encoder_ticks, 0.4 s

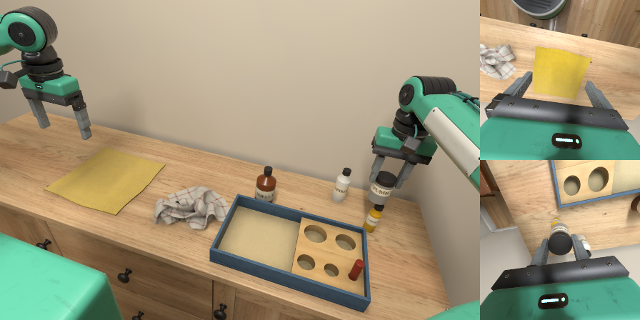R joints 100 56 -91 76 94 -98 21, 662 -460 171, 0 0 -100, 0 100 0, 45. L joints 115 59 -95 118 109 -98 60, 480 273 226, 0 0 -100, 0 100 0, 110. Torso joints 526. Base. Camera 71 -267 561, 78 22 -58, 32 -95 7
3187,2683,1008,2917,3113,935,2283,45,3353,2714,963,3388,3285,935,2730,110,526,0,0,2048

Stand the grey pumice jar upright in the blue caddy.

3183,2779,1009,3156,3135,947,2428,42,3352,2713,963,3386,3284,935,2729,110,526,0,0,2048
